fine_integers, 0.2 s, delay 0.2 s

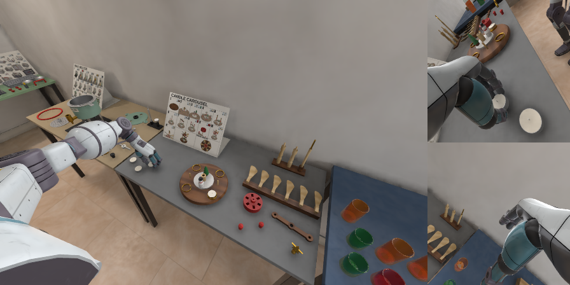R 561 -409 1331, 0 0 -100, 100 0 0, 119, tips 21 -14 152, 30 130 154, 6 130 155. L 619 564 809, 5 -2 -100, -1 100 -3, 29, tips 22 -35 153, 34 -84 154, 9 -84 154. Base. Head 18 42. Camera 108 26 1555, 71 23 -67, 31 -95 0
56056,-40945,133148,-22203,-22224,-15,11900,2127,-1350,15193,2995,12958,15361,574,13026,15451,61907,56385,80862,-186,30902,-384,2878,2156,-3454,15258,3373,-8381,15424,858,-8363,15365,0,0,0,3147,7328

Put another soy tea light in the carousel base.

56019,-40953,133155,-22204,-22225,-19,11900,2126,-1344,15195,2996,12954,15362,572,13023,15453,61913,56440,82646,-192,30905,-398,1378,2454,-6393,14231,3153,-6693,14927,804,-6804,14774,2,0,-1,3141,7330
